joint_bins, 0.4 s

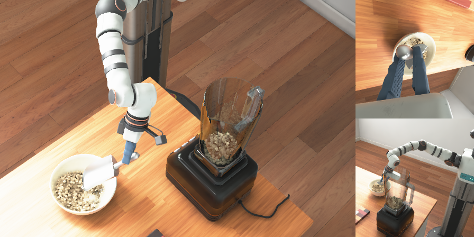R joints -33 116 57 -70 55 -49, 427 -590 240, 17 -41 -90, 42 -79 44, 21. Torso joints 899. Camera 1046 -1168 1661, -36 45 -82, 71 70 8

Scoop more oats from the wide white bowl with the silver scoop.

130 112 119 152 120 142 0 128
